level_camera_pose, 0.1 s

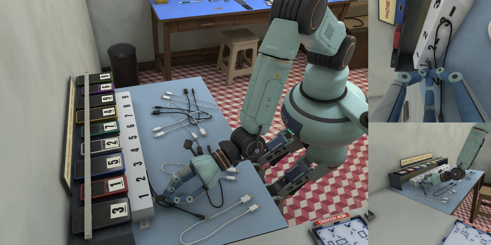R -40 632 426, -84 38 -40, 41 91 1, 0, tips 0 -8 146, 6 4 144, -6 4 145. Base. Camera 672, 0 66 75, 100 0 0
R490658356416538460541591501000t500500500i500500500m500500500 B500500500

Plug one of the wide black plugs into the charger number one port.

R491658357416537460541591500000t500503499i491493494m512500494
